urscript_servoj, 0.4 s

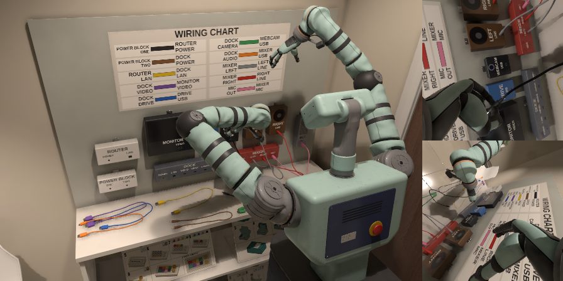R joints 141 44 -69 50 144 -116 -1, 534 -82 606, 44 -29 -85, 27 94 -19, 81, tips 13 -10 103, 18 89 104, 3 90 105. L joints 126 62 -91 122 97 -112 79, 521 170 344, 33 68 -65, -90 44 -1, 0, tips 15 -30 90, 16 -46 91, 5 -38 52. Torso joints 205. Base. Camera -504 613 921, 82 -31 -48, -35 -94 1
servoj([2.4629, 0.7635, -1.1973, 0.8663, 2.5219, -2.0294, -0.0217]) # right
rq_move(0) # right
set_thumb([0.013, -0.010, 0.103]) # right
set_index([0.018, 0.089, 0.104]) # right
set_middle([0.003, 0.090, 0.105]) # right
servoj([2.1931, 1.0861, -1.5879, 2.1213, 1.6869, -1.9576, 1.3835]) # left
rq_move(255) # left
set_thumb([0.015, -0.030, 0.090]) # left
set_index([0.016, -0.046, 0.091]) # left
set_middle([0.005, -0.038, 0.052]) # left
set_torso([0.205])
set_base([0.000, 0.000, 0.0000])

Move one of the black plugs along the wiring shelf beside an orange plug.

servoj([2.2489, 1.1533, -1.4643, 2.0481, 1.6523, -1.9103, 0.9979]) # left
rq_move(254) # left
set_thumb([0.018, -0.045, 0.081]) # left
set_index([0.019, -0.033, 0.081]) # left
set_middle([0.005, -0.037, 0.053]) # left
